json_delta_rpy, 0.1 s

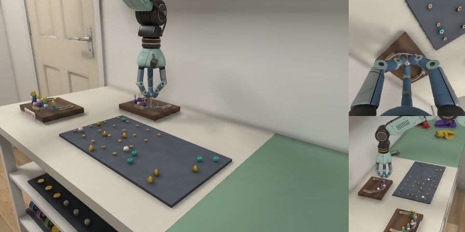R 623 158 85, 1 0 -100, -35 94 0, 9, tips 0 -12 146, 11 6 146, -11 6 147. Base. Camera 57 -414 303, 72 60 -35, 65 -76 4

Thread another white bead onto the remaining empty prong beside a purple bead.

{"arm": {"grip": 0.00}}
